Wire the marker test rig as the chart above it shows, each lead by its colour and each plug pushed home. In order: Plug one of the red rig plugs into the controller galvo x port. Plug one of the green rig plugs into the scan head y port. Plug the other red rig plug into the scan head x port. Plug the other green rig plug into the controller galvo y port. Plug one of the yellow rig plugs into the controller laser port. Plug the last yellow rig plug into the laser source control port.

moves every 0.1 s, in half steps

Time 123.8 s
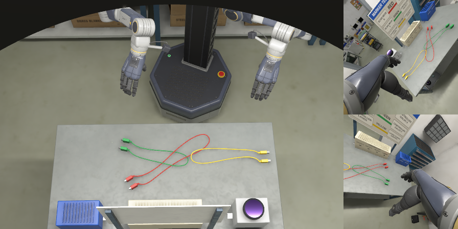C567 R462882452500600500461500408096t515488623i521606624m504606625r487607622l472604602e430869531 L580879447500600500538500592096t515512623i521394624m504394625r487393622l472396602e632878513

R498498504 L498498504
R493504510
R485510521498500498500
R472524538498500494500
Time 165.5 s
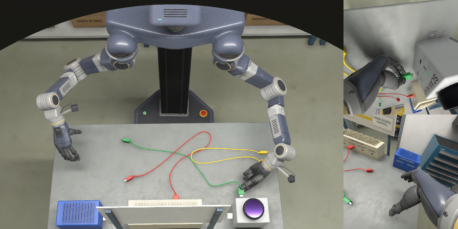C567 R397930402537593499498500400096t515488623i521606624m504606625r487607622l472604602e389928491 L570954362416512447492401490006t515464625i524442626m506443626r490458556l478458551e607928465

hold
hold
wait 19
L500500494500502500500
L500500488500504498500
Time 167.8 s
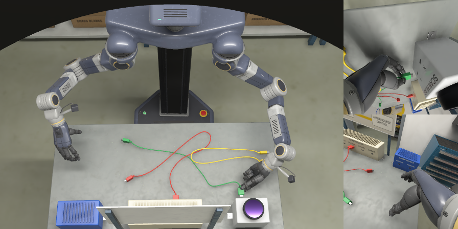C567 R397930403537593499498500400096t515488623i521606624m504606625r487607622l472604602e389928491 L570954361416512447492401490006t515464625i524442626m506443626r490458556l478458551e607927464

L499500484
L499502484500502498500
L500500486
L502498490
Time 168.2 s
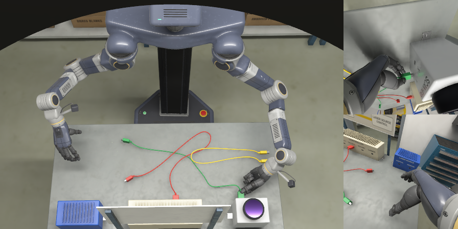C567 R397930402537593499498500400096t515488623i521606624m504606625r487607622l472604602e389928491 L570955358415513449490401490006t515464625i524442626m506443626r490458556l478458551e607926460

L500498494500500500500
L500498494
hold
hold
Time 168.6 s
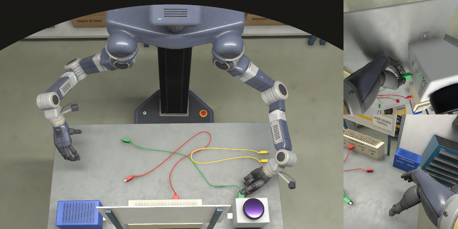C567 R397930403537593499498500400096t515488623i521606624m504606625r487607622l472604602e389928491 L570955357415514449490401490006t514464625i523442626m506443625r490458556l478458551e607925458

hold
hold
hold
Lt503477491i498511496m500511495r500499500
L500498498t505467484i497516493m499516491
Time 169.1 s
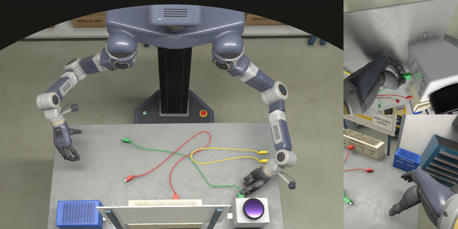C567 R397930403537593499498500400096t515488623i521606624m504606625r487607622l472604602e389928491 L570955357415514449490401490006t514464624i523442626m506444625r490457556l478458551e607925458

L500494494t505464481i497518492m499518490
L500492490
L500490486t506464482
L499488482
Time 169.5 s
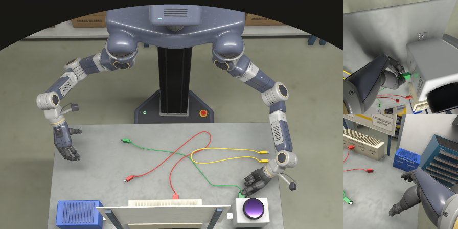C567 R397930403537593499498500400096t515488623i521606624m504606625r487607622l472604602e389928491 L571954356415514450490401489005t514463624i524441626m504444625r490457556l478458551e607924457

L497488480
L497488478
L499492474
L497494474
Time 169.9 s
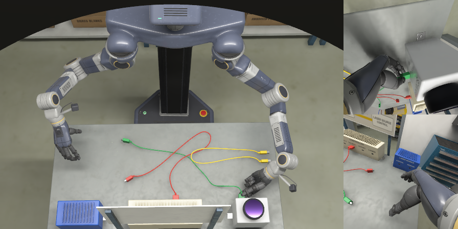C567 R397930403537593499498500400096t515488623i521606624m504606625r487607622l472604602e389928491 L571954354414515450490401488005t513462624i524440626m504442626r490457556l478458551e607923455

L499492476
L499492480
L500496490
L498502500e504504512
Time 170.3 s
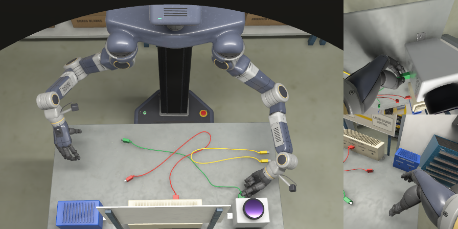C567 R397930403537593499498500400096t515488623i521606624m504606625r487607622l472604602e389928491 L570954354415514450490401489005t513462624i524441626m504442626r490457556l478458551e607924455

L498502500
hold
hold
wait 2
L498498498t506469485i496517493m501518491
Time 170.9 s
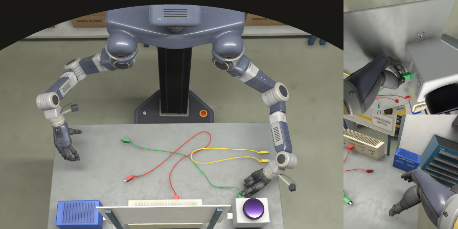C567 R397930403537593499498500400096t515488623i521606624m504606625r487607622l472604602e389928491 L570954354415514449490401490005t513462624i524441626m504442626r490457556l478458551e607924456

L498498500t504484493i498508496m501509495r500500503l500501501
L498498502t502502499i500498499m501498498r500503505l500501504
L498498504t502509501i501495500m502493500r500502505l501502505
L500498504t501509500i500495500m501492500l500501504
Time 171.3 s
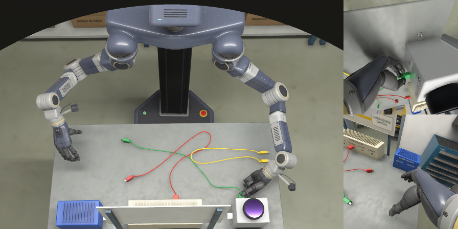C567 R397930402537593500498500400096t515488623i521606624m504606625r487607622l472604602e389928491 L570954355415513449490401490015t515467624i524437625m505438625r490459561l479460555e607924457

L502498504t501508501m502494501r500500502
L508496510t500502500i500499500m501499500r500500502l500500502
L514494516r500500502
L523488525r500500502l501500502
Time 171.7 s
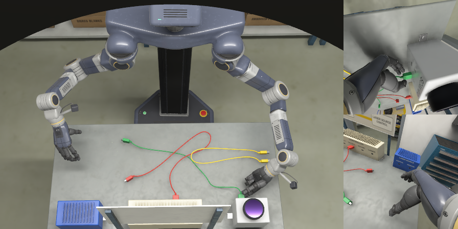C567 R397930402537593499498500400096t515488623i521606624m504606625r487607622l472604602e389928491 L572954357415513449490401490021t515472624i524435625m507435625r490459564l478460558e608924458

L527478535r500500502
L523462545
L510448550500502498500r500500501l500501501
L483450543496506492500
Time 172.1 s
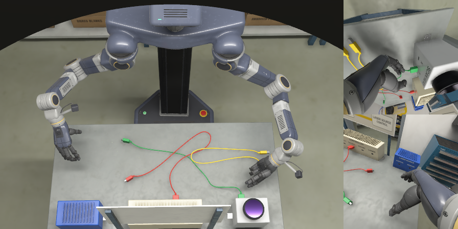C567 R397930403537593499498500400096t515488623i521606624m504606625r487607622l472604602e389928491 L576945366415515449489401491021t515471624i524435625m507435625r490459566l479461559e610924466

L457460533492510484500e511490520
L431478522487514478500e506492506
L416494515485516474500e500498492
L408502511483518473500e497498482
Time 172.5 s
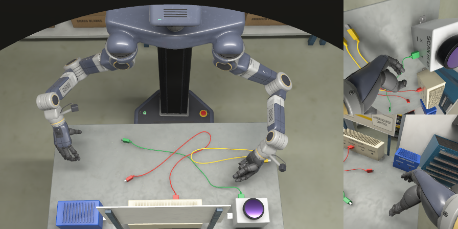C567 R397930402537593499498500400096t515488623i521606624m504606625r487607622l472604602e389928491 L560942370414525456471404502021t515471624i524435625m507435625r490459566l478461560e611923468

L408502511483518471500
L408502511483516471500
L408502511483516471500
L408502511483518471500e492482440
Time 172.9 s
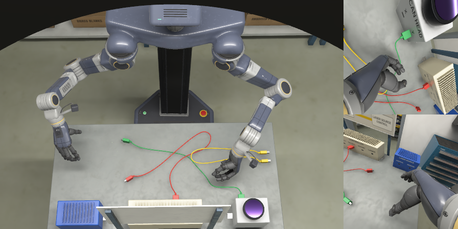C567 R397930402537593499498500400096t515488623i521606624m504606625r487607622l472604602e389928491 L539943373416540464451415519021t515471624i524435625m507435625r490459566l478461560e610922460

L408502509483516471500e486478430
L406502509483516471500e476480423
L406502511483518471500e463478417
L408504513483516471500e453478413
